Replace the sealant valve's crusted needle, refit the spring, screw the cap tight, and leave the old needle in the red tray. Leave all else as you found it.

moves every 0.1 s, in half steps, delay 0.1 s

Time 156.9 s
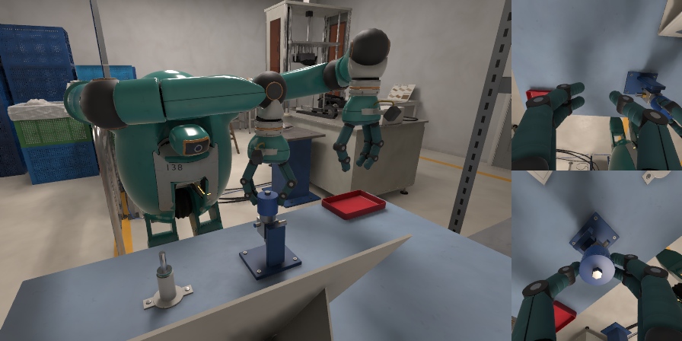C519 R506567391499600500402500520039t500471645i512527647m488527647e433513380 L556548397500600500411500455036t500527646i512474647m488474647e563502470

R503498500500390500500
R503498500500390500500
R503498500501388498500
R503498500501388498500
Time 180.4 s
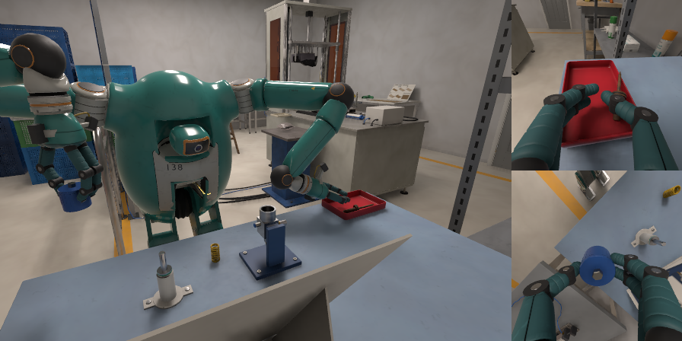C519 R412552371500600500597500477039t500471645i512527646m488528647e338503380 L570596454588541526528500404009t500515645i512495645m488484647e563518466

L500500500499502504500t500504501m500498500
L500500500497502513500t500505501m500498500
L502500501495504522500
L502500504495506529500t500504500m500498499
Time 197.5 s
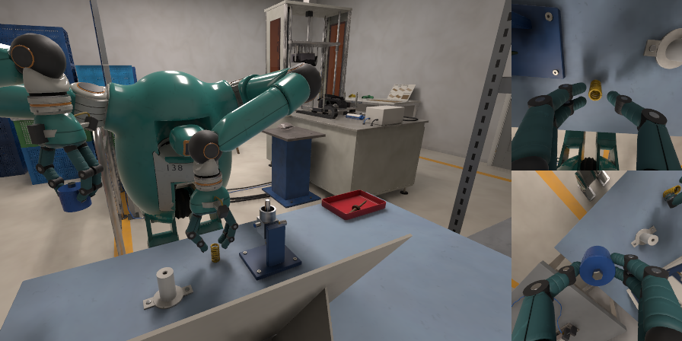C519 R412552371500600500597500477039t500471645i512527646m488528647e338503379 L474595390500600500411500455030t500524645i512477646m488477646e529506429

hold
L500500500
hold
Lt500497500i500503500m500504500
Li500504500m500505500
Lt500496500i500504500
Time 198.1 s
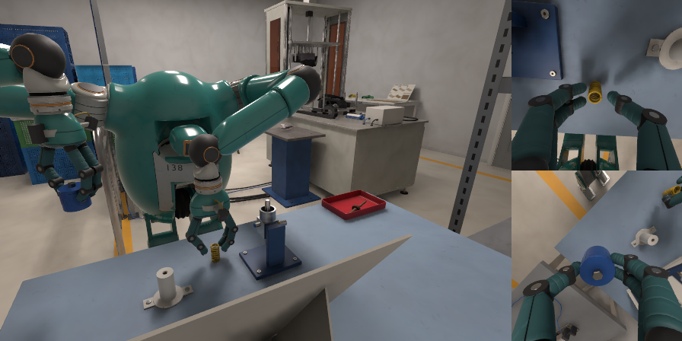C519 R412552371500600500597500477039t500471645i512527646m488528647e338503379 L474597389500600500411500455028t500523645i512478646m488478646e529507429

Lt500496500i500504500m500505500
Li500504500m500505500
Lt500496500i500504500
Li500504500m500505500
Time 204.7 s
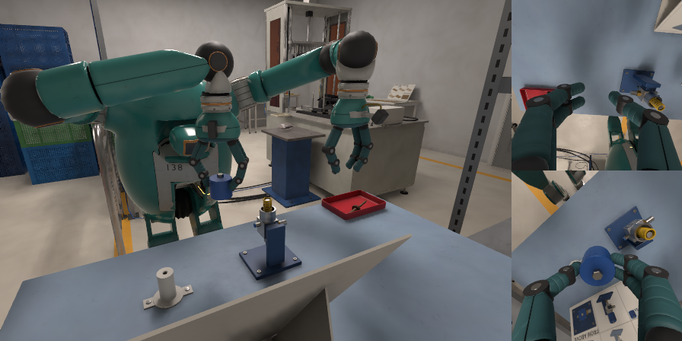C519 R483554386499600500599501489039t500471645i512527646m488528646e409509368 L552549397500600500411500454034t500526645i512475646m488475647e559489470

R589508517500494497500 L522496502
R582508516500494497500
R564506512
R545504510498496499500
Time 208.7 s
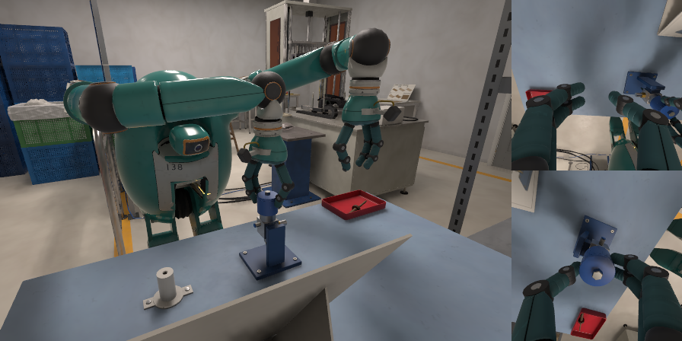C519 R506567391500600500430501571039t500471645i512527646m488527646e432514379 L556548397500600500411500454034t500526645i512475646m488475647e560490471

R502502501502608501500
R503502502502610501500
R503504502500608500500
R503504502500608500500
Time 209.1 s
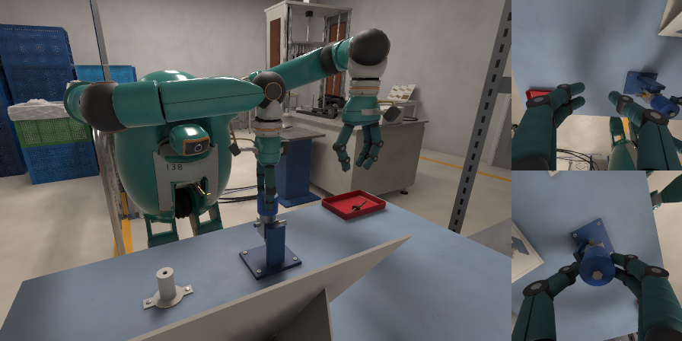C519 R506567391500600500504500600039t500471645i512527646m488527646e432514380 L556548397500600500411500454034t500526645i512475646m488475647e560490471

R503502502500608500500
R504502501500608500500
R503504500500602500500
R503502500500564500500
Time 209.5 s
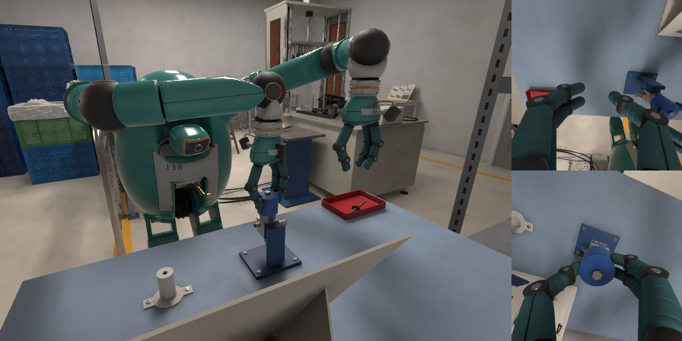C519 R506568391500600500574500567039t500471645i512527646m488527646e432514380 L556548397500600500411500454034t500526645i512475646m488475647e560490471

R503502500500524500500
hold
hold
R503504500500498500500t500518495i500488497m500486496
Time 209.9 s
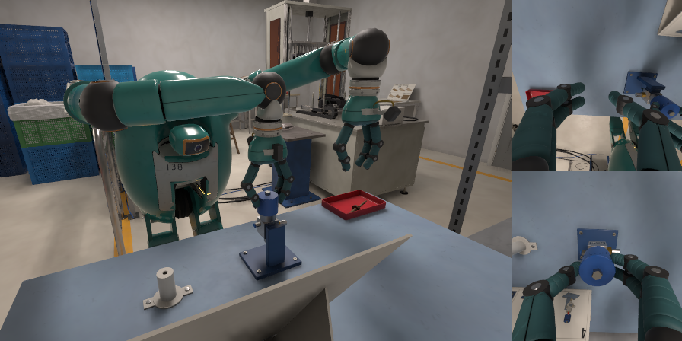C519 R506567391500600500586500551039t500471645i512527646m488527646e432514380 L556548397500600500411500454034t500526645i512475646m488475647e560490471

R503504500500494500500t500506499i500496499m500495499
R503504500500482500500t500499500i500501500m500501500
R503504500501464498500t500498500i500502500m500502500
R503504500501434498500t500497500i500503500m500504500
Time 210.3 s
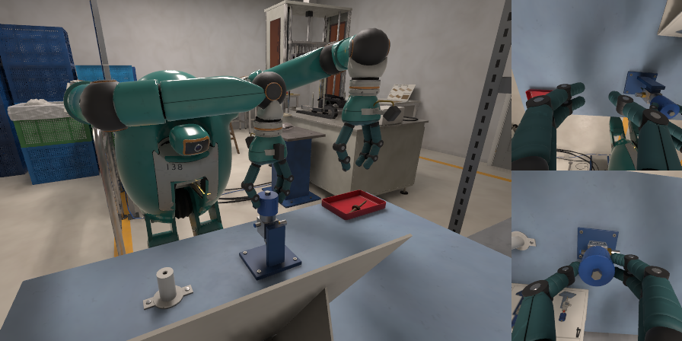C519 R506568392500600500580500560042t500469646i512528646m488528646e432514380 L556548397500600500411500454034t500526645i512475646m488475647e560490471

R501500498500406500500t500497500i500504500m500504500
R500498500500394500500
R499500502500394500500i500503500m500502500
R500502500500394500500
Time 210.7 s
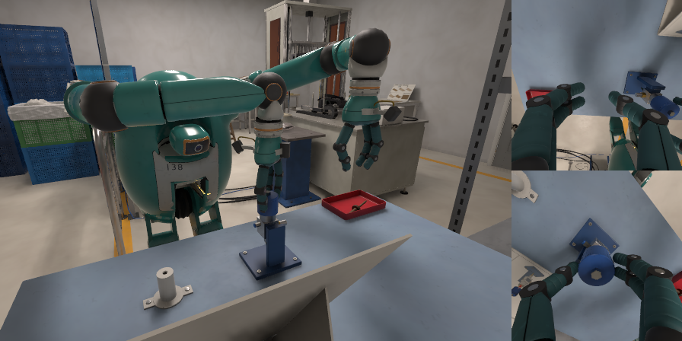C519 R506568391500600500524500597049t500466646i512531646m488532646e432514380 L556548397500600500411500454034t500526645i512475646m488475647e560490471

R501500498500392500500i500502500m500501500
R500500500500392500500
R500500500500394500500
R500500500500394500500
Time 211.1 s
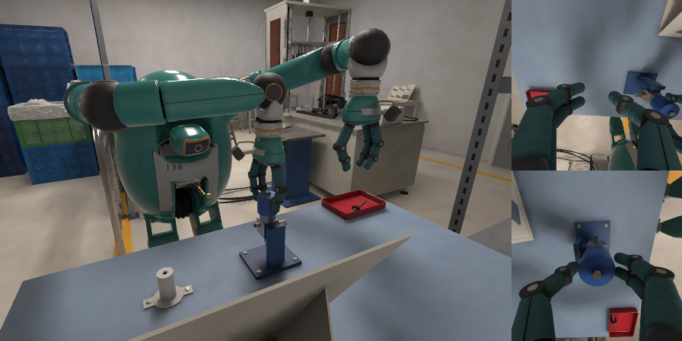C519 R506568391500600500446500584050t500466646i512533646m488533646e432514380 L556548397500600500411500454034t500526645i512475646m488475647e560490471

R500500500500394500500
R500500500500394500500
R500500500500394500500
R500500500500392500500
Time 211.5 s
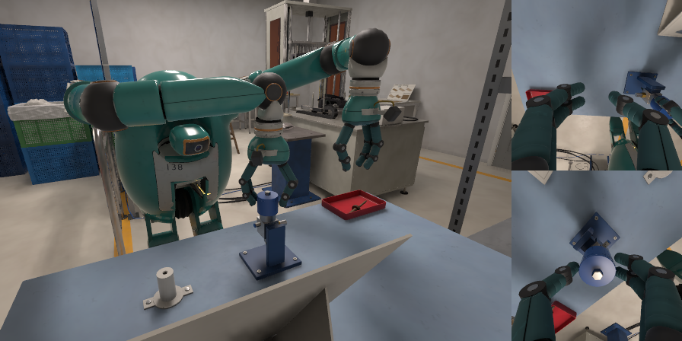C519 R506568391500600500402500520051t500466646i512533646m488533646e432514380 L556548397500600500411500454034t500526645i512475646m488475647e560490471

R500500500500392500500
R500500500500394500500
R500500500502394501500
R500500500502392501500
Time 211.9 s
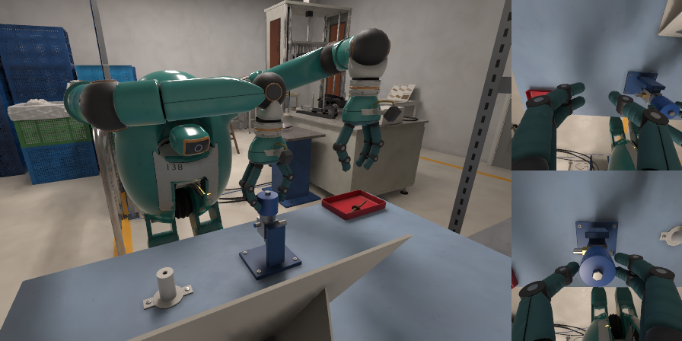C519 R506568391500600500418500443051t500466646i512533646m488533646e432513380 L556548397500600500411500454034t500526645i512475646m488475647e560490471

R500502500501394498500
R500500500501394498500
R500500500500394500500
R500500500500394500500
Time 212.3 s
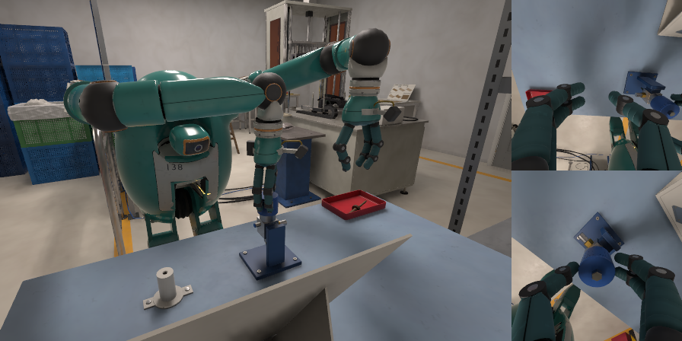C519 R506568391500600500484500401051t500466646i512533646m488533646e432514380 L556548397500600500411500454034t500526645i512475646m488475647e560490471

R500502500500392500500
R500500500500392500500
R500500500500394500500
R500500500500394500500
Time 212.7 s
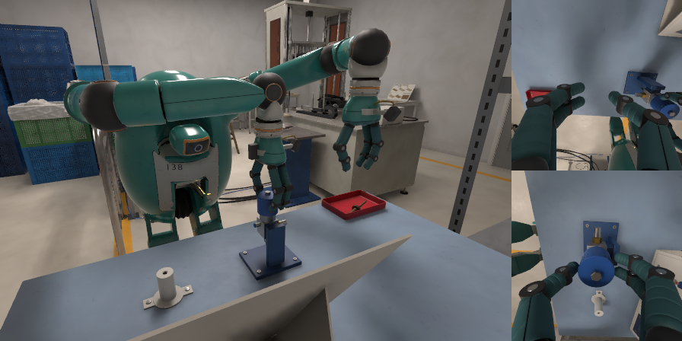C519 R506568391500600500561500421051t500466646i512533646m488533646e432514380 L556548397500600500411500454034t500526645i512475646m488475647e560490471

R500500500500394500500
R500500500502392501500
R500500500502400501500
R500500500500438500500
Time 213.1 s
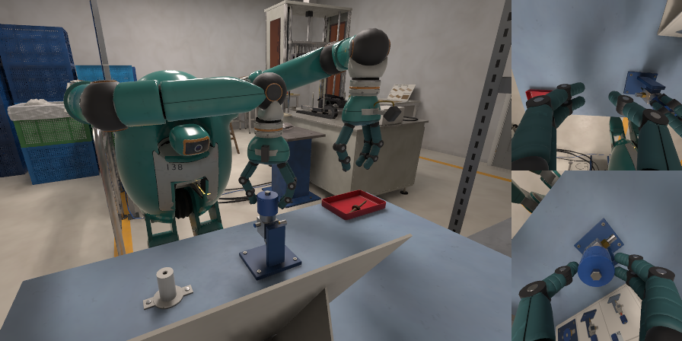C519 R506568391500600500599500488051t500466646i512533646m488533646e432514380 L556548397500600500411500454034t500526645i512475646m488475647e560490471

R500500500
hold
R500500500500500500500
hold
Rt500504500i500496500m500497500
Rt500505500m500496500
Rt500505500i500495500
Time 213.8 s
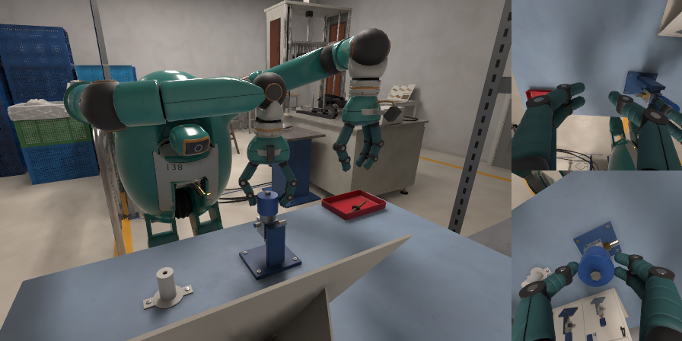C519 R506568391500600500600500506050t500466646i512533646m488532646e432513380 L556548397500600500411500454034t500526645i512475646m488475647e560490471

Rt500500499i500495500m500496500
Rt500499499i500495500m500496500
Ri500499500m500496500
Rt500505500i500498500m500498500
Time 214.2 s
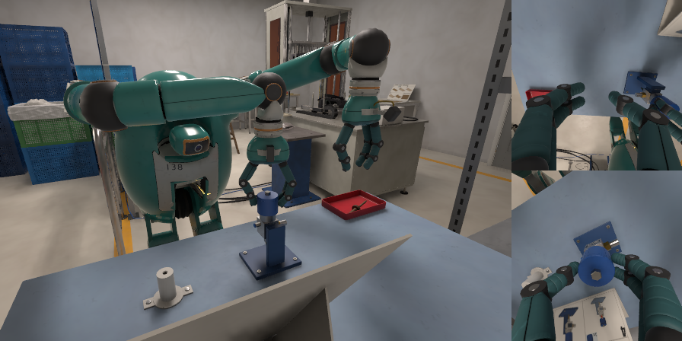C519 R506568391500600500600500506044t500467645i512528646m488528646e432513380 L556548397500600500411500454034t500526645i512475646m488475647e560490471

Rt500515497i500492498m500493498
Rt500523494i500485496m500487496 L500500500
Rt500524492i500483495m500484495
R502500501500508500500t500524492i500482495m500483495
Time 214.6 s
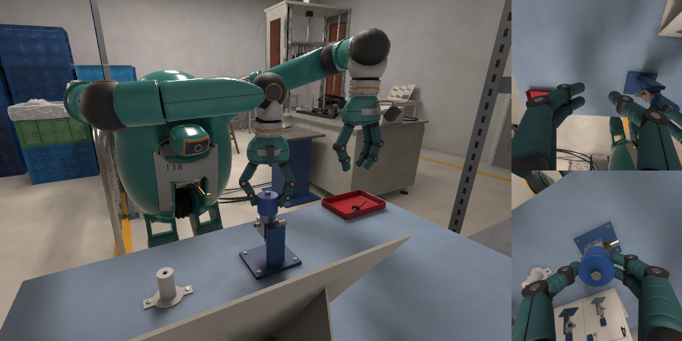C519 R506568391500600500600500506040t500470645i512527646m488527646e432514380 L556548397500600500411500454034t500526645i512475646m488475647e560490471

R502500501500546500500
R502500501500586500500
R500500500500604500500
R500500500500610500500e500506500
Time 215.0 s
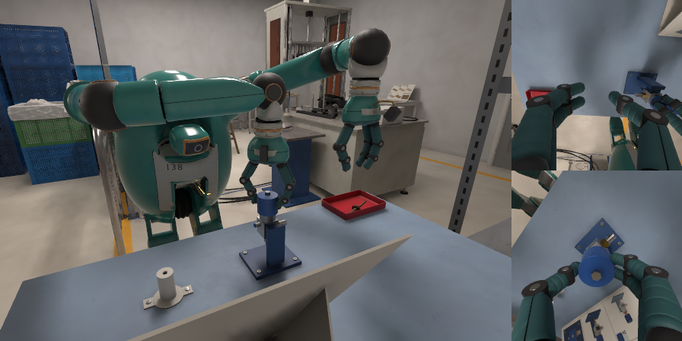C519 R506568391500600500593500463040t500470645i512527646m488527646e432513380 L556548397500600500411500454034t500526645i512475646m488475647e560490471

R502500501500610500500
R502500501500610500500
R502500501500610500500
R502500501500610500500
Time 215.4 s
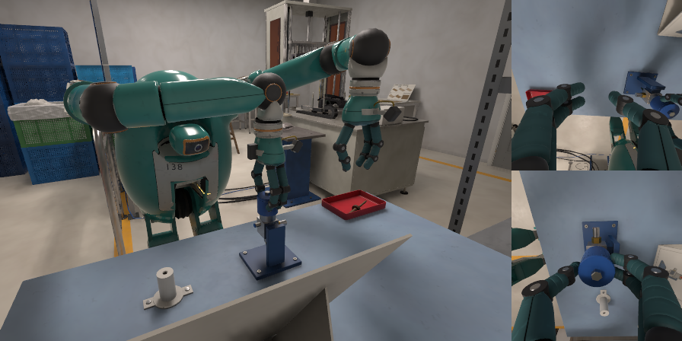C519 R506568391500600500536500407040t500470645i512527646m488527646e432514380 L556548397500600500411500454034t500526645i512475646m488475647e560490471

R502500501500610500500
R500500500500610500500
R502500501500610500500
R502500501500610500500
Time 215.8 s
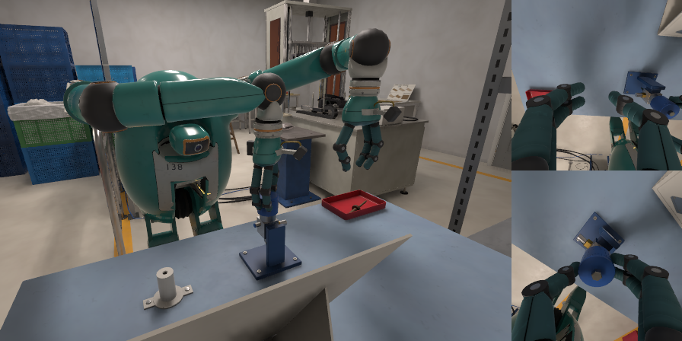C519 R506568391500600500456500410040t500470645i512527646m488527646e432514380 L556548397500600500411500454034t500526645i512475646m488475647e560490471

R502500501500610500500
R502500501500610500500e503506500
R502500501500610500500
R502500501500610500500
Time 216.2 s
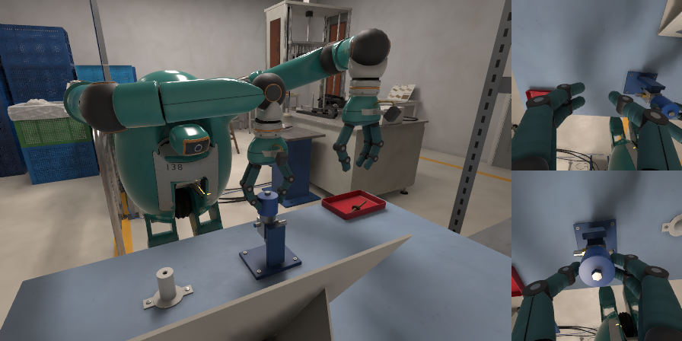C519 R506568391500600500404500472039t500471645i512527646m488527646e432514379 L556548397500600500411500454034t500526645i512475646m488475647e560490471

R502500501500610500500
R502500501500610500500
R502500501500610500500
R502500501500610500500
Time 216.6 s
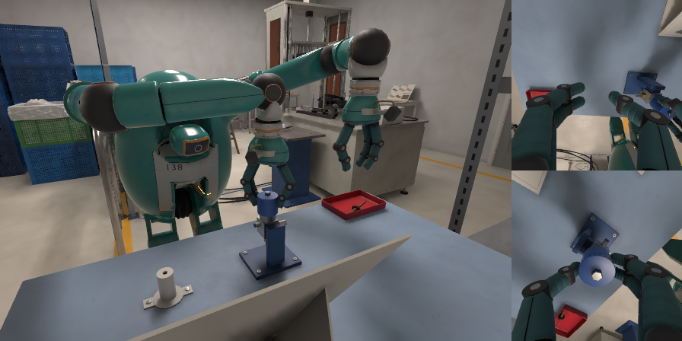C519 R506568391500600500415500552039t500471645i512527646m488527646e432514379 L556548397500600500411500454034t500526645i512475646m488475647e560490471

R502500501500610500500
R502500501500610500500
R502500501500610500500e502506501
R502500501500610500500
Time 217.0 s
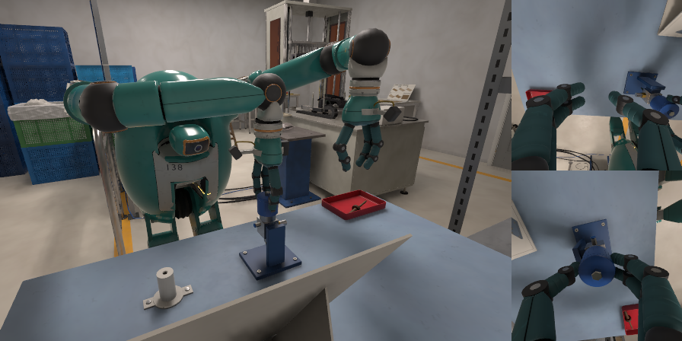C519 R506568391500600500481500598040t500471645i512527646m488527646e432514379 L556548397500600500411500454034t500526645i512475646m488475647e560490471

R502500501500610500500
R502500501500610500500
R502500501500610500500
R502500501500602500500
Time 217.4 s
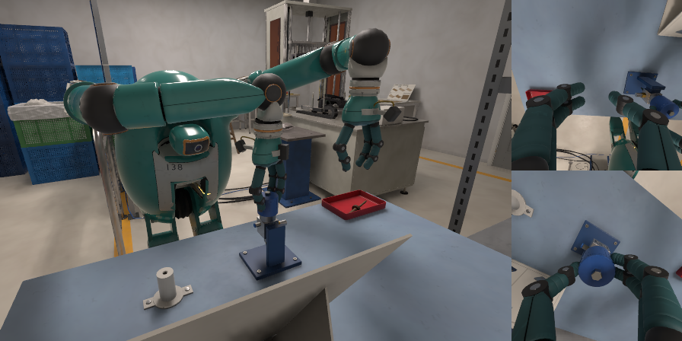C519 R506568391500600500559500580040t500470645i512527646m488527646e432515380 L556548397500600500411500454034t500526645i512475646m488475647e560490471

R502500501500564500500
R502500501500524500500
hold
hold
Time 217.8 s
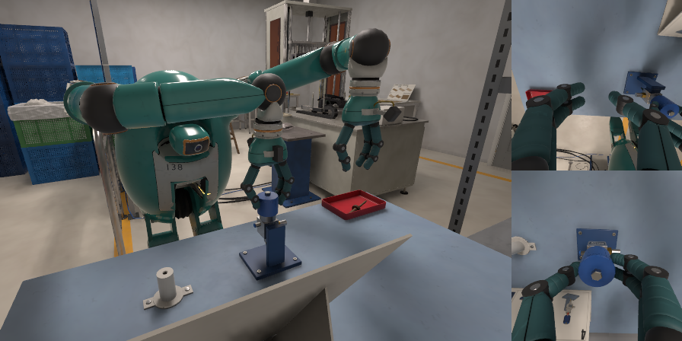C519 R506568391500600500586500551040t500470645i512527646m488527646e432515380 L556548397500600500411500454034t500526645i512475646m488475647e560490471

R502500501500496500500t500517495i500486496m500487497
R502500501500492500500t500506499i500495499m500495499
R502500501500480500500t500499500i500501500m500501500
R502500501500464500500t500498500i500502500m500502500
